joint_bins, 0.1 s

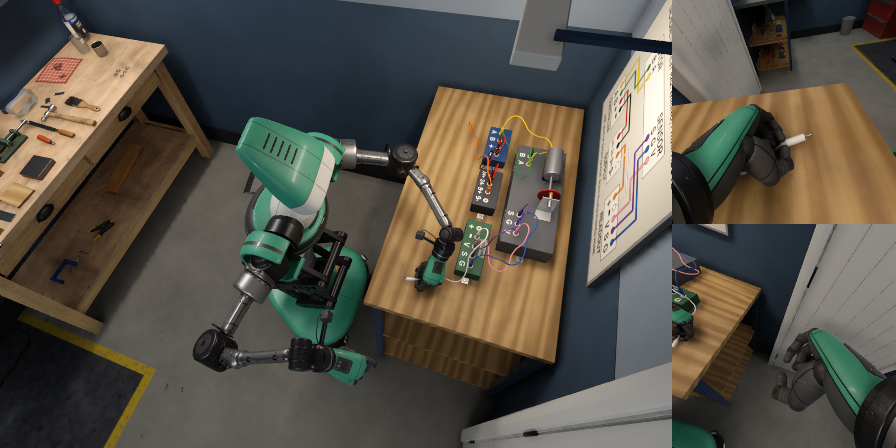R joints 118 102 -74 115 105 -80 28, 418 -394 231, 1 35 -94, 100 -8 -2, 9, tips 18 30 106, 18 64 108, 6 44 74, -10 40 66, -21 39 59. L joints 89 24 -84 75 118 -66 -25, 494 -46 -4, -46 -9 -89, -24 97 3, 0, tips 18 -36 106, 19 -56 107, 7 -44 71, -10 -40 63, -21 -39 57. Torso joints 180. Base. Camera 557 -587 1347, -26 43 -86, 93 34 -11

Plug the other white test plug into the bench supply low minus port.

128 129 127 128 128 129 128 23 128 128 128 128 128 128 128 128 128 128 128 128 128 128 128 130 128 125 128 131 129 128 0 128 128 128 128 128 128 128 128 128 128 128 128 128 128 128 129 128 128 128
